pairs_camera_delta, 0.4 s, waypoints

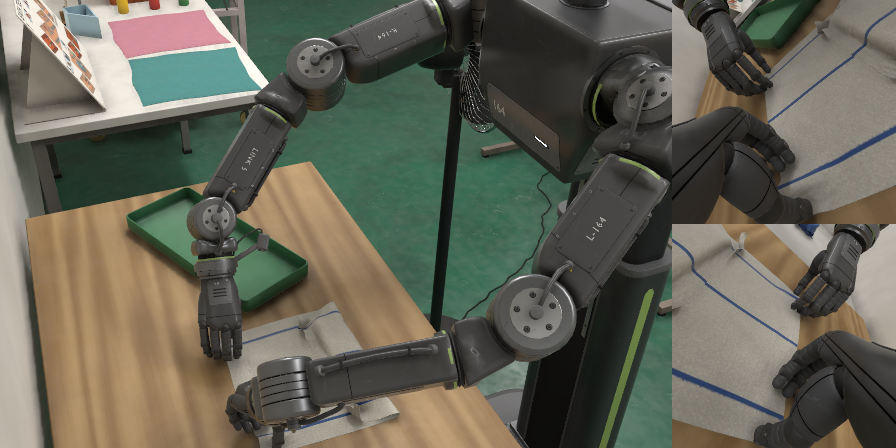R -161 192 1202, 0 83 56, 18 55 -81, 34, tips 11 7 104, 17 53 105, 3 52 105, -10 52 102, -23 58 92. L -96 285 1071, -1 82 58, 51 50 -70, 33, tips 11 -9 104, 17 -54 105, 4 -54 105, -10 -53 102, -24 -55 92. Base. Camera 860, 0 -82 -58

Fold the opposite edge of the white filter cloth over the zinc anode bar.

R: position x=+3 y=+7 z=+0 rotation rx=-0.1 ry=+0.0 rz=-0.3 grip=-21 thumb thumb_x=+1 thumb_y=+4 thumb_z=+0 index index_x=+0 index_y=-8 index_z=+0 middle middle_x=+0 middle_y=-8 middle_z=+0 ring ring_x=+0 ring_y=-8 ring_z=+0 little little_x=+0 little_y=-9 little_z=+0 | L: position x=-1 y=+2 z=+6 rotation rx=+0.3 ry=+0.1 rz=-0.1 grip=-9 thumb thumb_x=+1 thumb_y=-4 thumb_z=+0 index index_x=+0 index_y=+6 index_z=+1 middle middle_x=+0 middle_y=+6 middle_z=+1 ring ring_x=+0 ring_y=+8 ring_z=+0 little little_x=+1 little_y=+10 little_z=+0 | base forward=+0 left=+0 turn_left=+0.0
